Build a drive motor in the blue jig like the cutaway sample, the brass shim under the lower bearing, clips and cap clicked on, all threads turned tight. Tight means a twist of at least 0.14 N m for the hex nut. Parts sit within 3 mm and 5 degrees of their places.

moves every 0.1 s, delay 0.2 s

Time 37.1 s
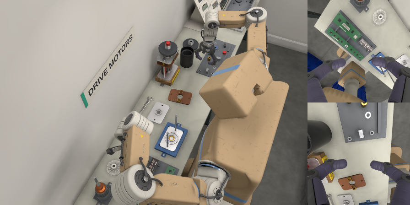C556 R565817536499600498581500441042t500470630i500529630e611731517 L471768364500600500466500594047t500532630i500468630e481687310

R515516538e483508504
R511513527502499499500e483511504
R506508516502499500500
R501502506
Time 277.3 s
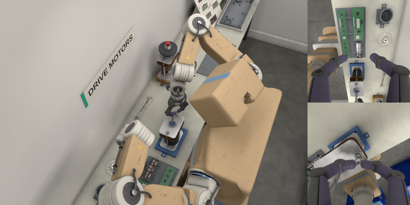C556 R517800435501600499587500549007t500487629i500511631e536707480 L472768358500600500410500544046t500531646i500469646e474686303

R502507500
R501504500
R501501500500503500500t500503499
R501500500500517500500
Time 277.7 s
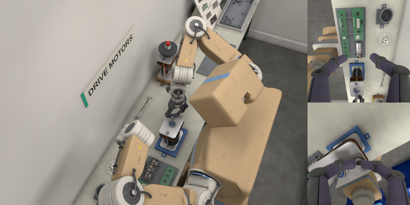C556 R517803435500600499587500549008t500487629i500511630e535709480 L472768358500600500410500544046t500531646i500469646e474686303

R501500500500533500500
R501500500500543500500
R501500500500546500500e499502499
R501500500500545500500
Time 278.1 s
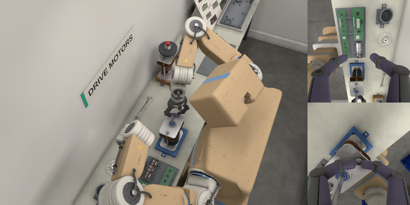C556 R517803435500600500600500504008t500487629i500511630e535710480 L472768358500600500410500544046t500531646i500469646e474686304

R501500500501542500500
R501500500500527500500
hold
R501500500500503500500
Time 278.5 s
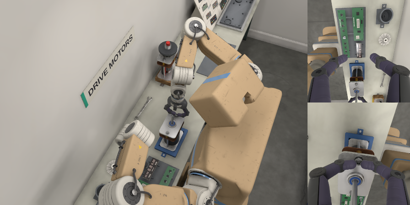C556 R517803435500600500590500457008t500487629i500511630e534710480 L472768358500600500410500544046t500531646i500469646e474686304

hold
hold
R499502493t500502499i500496498
R497503487t500501500i500499500
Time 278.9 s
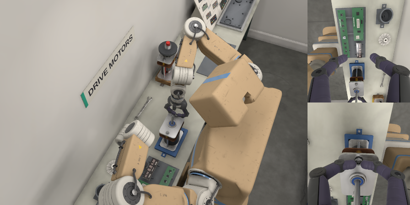C556 R517803435500600500590500456008t500487629i500511630e534710480 L472768358500600500410500544046t500531646i500469646e474686303

R497502487t500499500i500501500
Rt500497500i500505501
Rt500494501i500507501
hold
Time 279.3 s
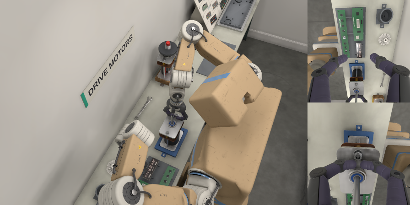C556 R516804431500600500590500456011t500485629i500513630e532711477 L472768358500600500410500544046t500531646i500469646e474686304

Ri500504500
hold
Rt500503500i500499500
Rt500506498i500494498
R502499501t500503500i500496500
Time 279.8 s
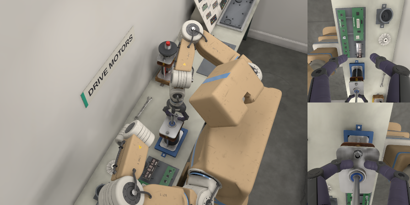C556 R516804432500600500590500456019t500482630i500518631e532711477 L472768358500600500410500544046t500531646i500469646e474686303

R507499506t500505497i500492496
R511499512t500498501i500500501
R508499518t500499501
R504500522
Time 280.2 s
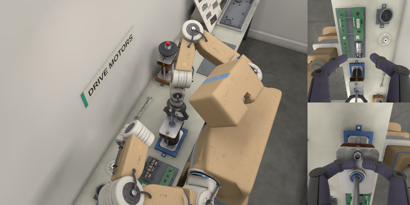C556 R517804433499600500590500456009t500486629i500512629e533711479 L472768358500600500410500544046t500531646i500469646e474686303

R496500510
R491499494
R494499482
R499498478
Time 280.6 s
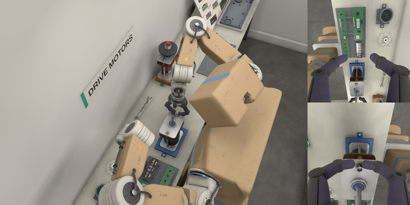C556 R517805438500600500590500456013t500485630i500515631e535712482 L472768358500600500410500544046t500531646i500469646e474686303

R507499490500500500500
R512499506e507496508
R508499518e512498515
R503500521
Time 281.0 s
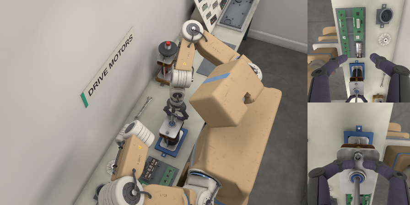C556 R517804433500600500590500457014t500484631i500514631e533711479 L472768358500600500410500544046t500531646i500469646e474686303

R496500509
R490499494
R494499482
R500498478
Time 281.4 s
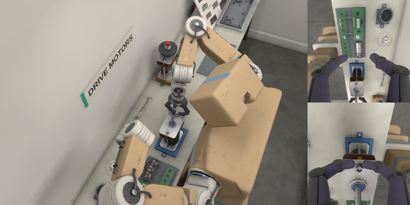C556 R517805438500600500590500457013t500485630i500514631e535711481 L472768358500600500410500544046t500531646i500469646e474686303

R507499491i500496498
R511499506i500499499
R508499517
R503499521
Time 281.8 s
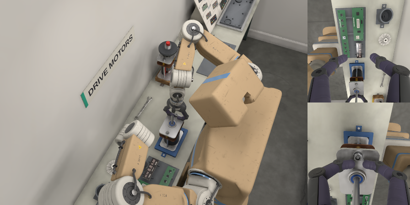C556 R517805433500600500590500457012t500485630i500514631e533711479 L472768358500600500410500544046t500531646i500469646e474686303

R496499509
R491499494t500501499
R494499482
R499499479
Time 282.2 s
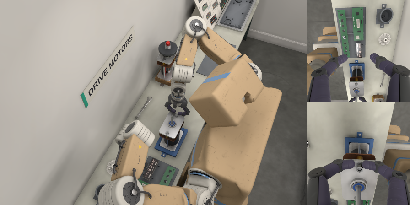C556 R517805438500600500590500457013t500485630i500515630e535712482 L472768358500600500410500544046t500531646i500469646e474686303

R507499491i500497499
R512499506
R508499518i500499500
R503500522
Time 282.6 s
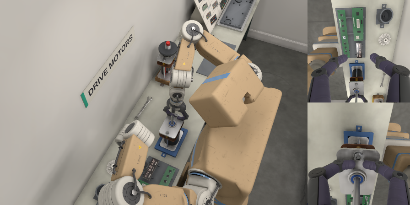C556 R517805433500600500590500457013t500485630i500514630e533712479 L472768358500600500410500544046t500531646i500469646e474686303

R496499510e504499504
R491499494e494498491
R494499482
R500499478
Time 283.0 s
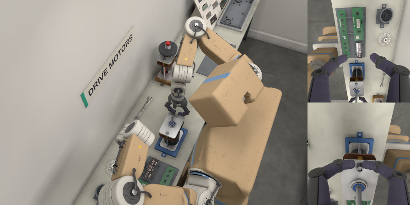C556 R517805438500600500590500457012t500485630i500514631e535711481 L472768358500600500410500544046t500531646i500469646e474686303

R507499490
R511499506
R508499518
R503499521t500501500
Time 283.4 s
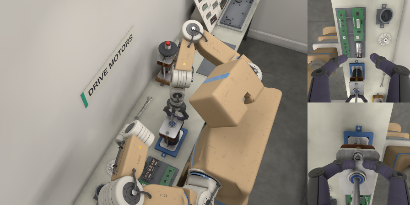C556 R517805433500600500590500457013t500485630i500514631e533711479 L472768358500600500410500544046t500531646i500469646e474686303

R496499509
R491499494
R494499482
R499499479
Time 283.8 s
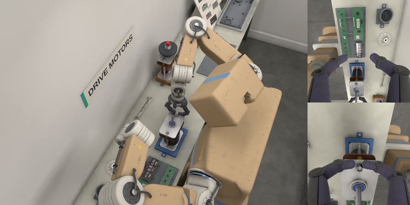C556 R517805438500600500590500457012t500485630i500514631e535712482 L472768358500600500410500544046t500531646i500469646e474686303

R507499491
R512499506
R508499517
R503499521
